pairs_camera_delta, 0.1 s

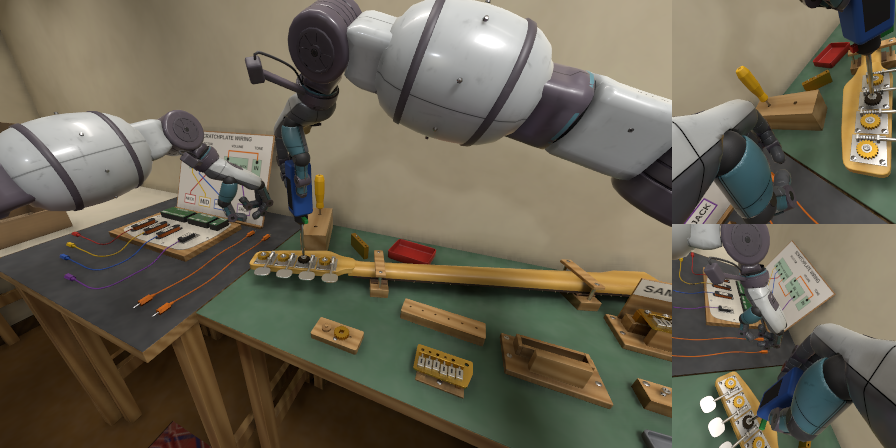R -79 -81 522, 0 90 43, -43 -39 81, 36, tips 21 30 153, 29 85 154, 6 87 154. L -228 -11 693, 0 90 44, -82 25 -51, 2, tips 24 -42 133, 27 -74 135, 9 -54 93. Base. Head -1 26. Camera 401, 0 -90 -44

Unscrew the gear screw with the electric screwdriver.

R: position x=+0 y=+6 z=+4 rotation rx=-0.4 ry=+0.1 rz=-0.2 grip=-15 thumb thumb_x=+1 thumb_y=+30 thumb_z=-9 index index_x=+1 index_y=-21 index_z=-6 middle middle_x=+0 middle_y=-11 middle_z=-3 | L: position x=+0 y=+0 z=+1 rotation rx=-0.1 ry=+0.0 rz=+0.0 grip=-1 thumb thumb_x=+0 thumb_y=+0 thumb_z=+0 index index_x=-1 index_y=+0 index_z=+0 middle middle_x=+0 middle_y=+0 middle_z=+1 | base forward=+0 left=+0 turn_left=+0.0 | head pan=+0.1 tilt=+0.0
